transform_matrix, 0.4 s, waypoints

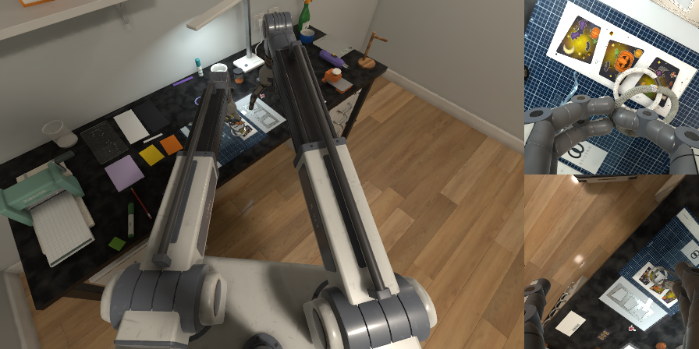R 644 15 293, 0 0 -100, 0 100 0, 126, tips 0 -75 146, 12 74 147, -12 74 147. L 778 210 70, 19 1 -98, -34 -94 -8, 0, tips 0 10 130, 12 -5 131, -12 -6 132. Camera 30 6 842, 52 4 -85, 8 -100 0
right matrix: -1.000 -0.001 -0.002 0.644 -0.001 1.000 -0.001 0.015 0.002 -0.001 -1.000 0.293; gripper: 0.126; thumb: 0.000 -0.075 0.146; index: 0.012 0.074 0.147; middle: -0.012 0.074 0.147
left matrix: 0.921 -0.338 0.194 0.778 -0.346 -0.938 0.010 0.210 0.179 -0.076 -0.981 0.070; gripper: 0.000; thumb: 0.000 0.010 0.130; index: 0.012 -0.005 0.131; middle: -0.012 -0.006 0.132

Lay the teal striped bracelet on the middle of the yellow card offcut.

right matrix: -1.000 -0.001 -0.002 0.645 -0.001 1.000 -0.001 0.015 0.002 -0.001 -1.000 0.293
left matrix: 0.928 -0.342 0.149 0.714 -0.351 -0.936 0.036 0.335 0.127 -0.086 -0.988 0.086; thumb: 0.000 0.004 0.127; index: 0.012 -0.002 0.129; middle: -0.012 -0.002 0.129
